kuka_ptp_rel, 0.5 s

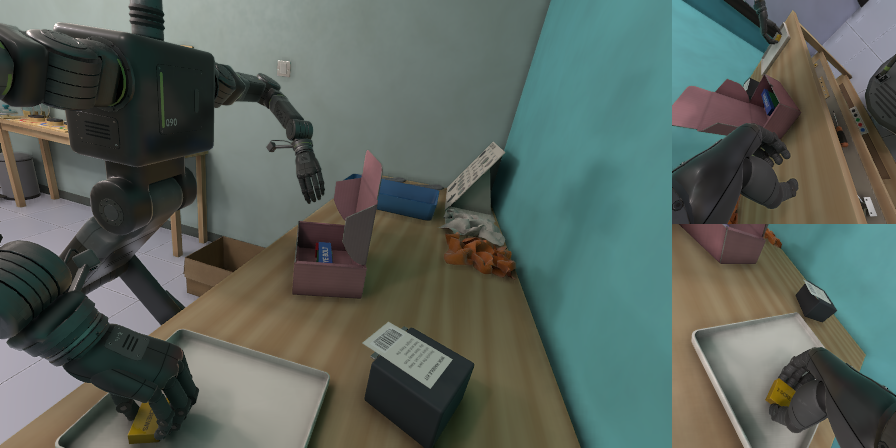R joints 71 95 -107 108 94 -17 -21, 334 -444 20, 0 0 -100, 91 41 0, 30, tips 16 24 125, 21 69 125, 4 69 125, -12 67 122, -28 66 110. L joints 49 91 -73 134 75 -30 -37, 322 274 104, 33 10 -94, -28 96 1, 29, tips 15 -25 124, 21 -69 125, 4 -69 125, -13 -70 121, -27 -72 109. Torso joints 300. Base. Camera 581 -699 423, -15 92 -37, 97 21 12

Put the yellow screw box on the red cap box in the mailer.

R: PTP_REL {A1 3.14, A2 4.64, A3 8.93, A4 7.76, A5 -5.57, A6 -11.56, A7 9.62}
R: GRIP(15.0)
L: GRIP(29.5)
